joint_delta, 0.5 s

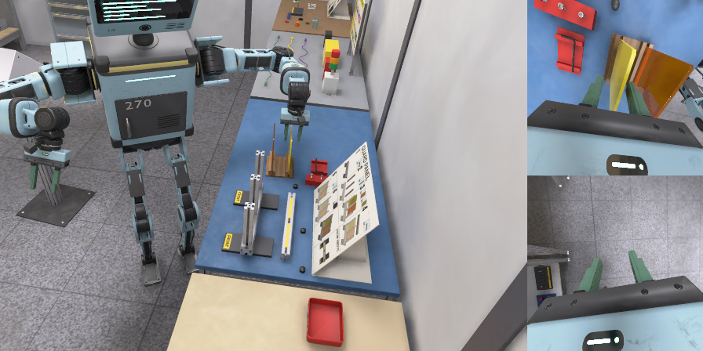R joints 95 75 -72 135 -117 102 75, 407 -386 229, 33 -34 -88, -36 -91 21, 48. L joints 139 105 -121 122 83 -92 -7, 297 510 158, 0 0 -100, -43 -90 0, 41. Torso joints 463. Base. Camera 1479 -177 1043, -70 34 -63, 39 92 6

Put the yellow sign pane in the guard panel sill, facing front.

L500500500500500500500460 B500500500
